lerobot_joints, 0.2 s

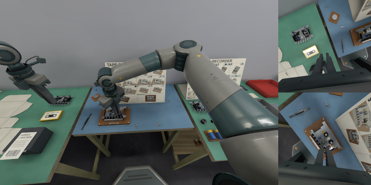R joints 98 2 -101 104 -85 77 53, 471 110 68, 0 0 -100, 74 -68 0, 9. L joints 119 72 -112 114 -80 92 27, 497 447 170, 0 0 -100, -24 -97 0, 14. Torso joints 629. Base. Camera 137 -3 558, 71 -5 -70, -7 -100 0
{"right_j1.pos": 98.3, "right_j2.pos": 1.9, "right_j3.pos": -101.4, "right_j4.pos": 104.0, "right_j5.pos": -84.9, "right_j6.pos": 77.3, "right_j7.pos": 53.3, "right_grip.pos": 7, "left_j1.pos": 119.3, "left_j2.pos": 72.1, "left_j3.pos": -111.7, "left_j4.pos": 114.1, "left_j5.pos": -79.7, "left_j6.pos": 92.2, "left_j7.pos": 26.6, "left_grip.pos": 11, "t1.pos": 629.1, "forward.pos": 0.0, "left.pos": 0.0, "turn_left.pos": 0.0}

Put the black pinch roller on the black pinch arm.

{"right_j1.pos": 97.9, "right_j2.pos": 2.0, "right_j3.pos": -101.7, "right_j4.pos": 104.0, "right_j5.pos": -85.2, "right_j6.pos": 77.1, "right_j7.pos": 53.2, "right_grip.pos": 0, "left_j1.pos": 119.3, "left_j2.pos": 72.1, "left_j3.pos": -111.7, "left_j4.pos": 114.1, "left_j5.pos": -79.7, "left_j6.pos": 92.2, "left_j7.pos": 26.6, "left_grip.pos": 11, "t1.pos": 629.1, "forward.pos": 0.0, "left.pos": 0.0, "turn_left.pos": 0.0}
